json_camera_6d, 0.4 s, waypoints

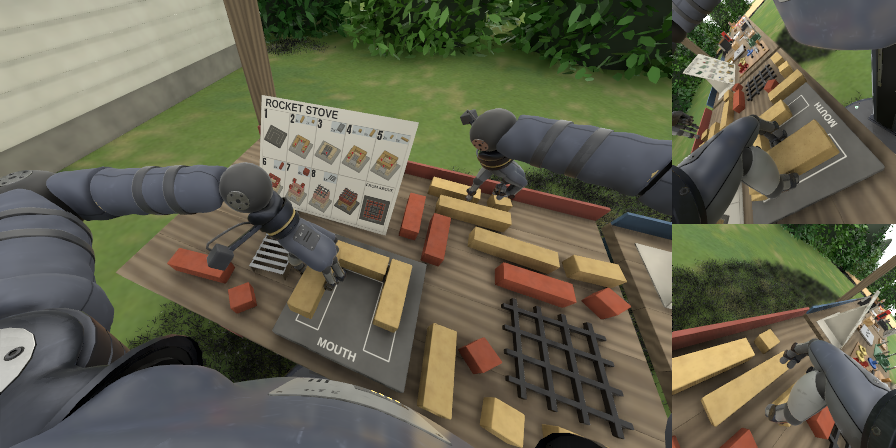R 392 -77 590, -1 61 79, 99 -10 8, 66, tips 15 7 124, 24 87 126, 6 87 126, -10 41 66, -22 39 59. L -40 106 454, 0 60 80, -93 -30 22, 42, tips 15 -18 124, 25 -74 125, 7 -75 126, -10 -43 56, -22 -42 51. Base. Camera 1340, 0 -60 -80
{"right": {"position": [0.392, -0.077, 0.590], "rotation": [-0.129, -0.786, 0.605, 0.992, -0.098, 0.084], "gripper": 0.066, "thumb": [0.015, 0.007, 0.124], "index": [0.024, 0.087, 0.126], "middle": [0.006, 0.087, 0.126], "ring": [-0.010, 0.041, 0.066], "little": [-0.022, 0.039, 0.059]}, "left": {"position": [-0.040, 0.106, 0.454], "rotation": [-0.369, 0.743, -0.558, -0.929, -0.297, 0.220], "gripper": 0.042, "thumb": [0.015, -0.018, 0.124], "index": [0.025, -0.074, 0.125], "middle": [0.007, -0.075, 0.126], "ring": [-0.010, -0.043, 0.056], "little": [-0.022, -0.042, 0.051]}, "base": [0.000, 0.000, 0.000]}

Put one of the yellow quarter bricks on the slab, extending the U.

{"right": {"position": [0.486, -0.091, 0.643], "rotation": [0.158, -0.788, 0.595, 0.987, 0.125, -0.097], "gripper": 0.066, "thumb": [0.015, 0.006, 0.124], "index": [0.024, 0.087, 0.126], "middle": [0.006, 0.088, 0.126], "ring": [-0.010, 0.041, 0.066], "little": [-0.021, 0.039, 0.059]}, "left": {"position": [-0.035, 0.109, 0.453], "rotation": [-0.377, 0.741, -0.556, -0.926, -0.303, 0.224], "gripper": 0.027, "thumb": [0.018, -0.053, 0.113], "index": [0.022, -0.055, 0.120], "middle": [0.006, -0.056, 0.119], "ring": [-0.010, -0.042, 0.056], "little": [-0.021, -0.042, 0.051]}, "base": [0.000, 0.000, 0.001]}
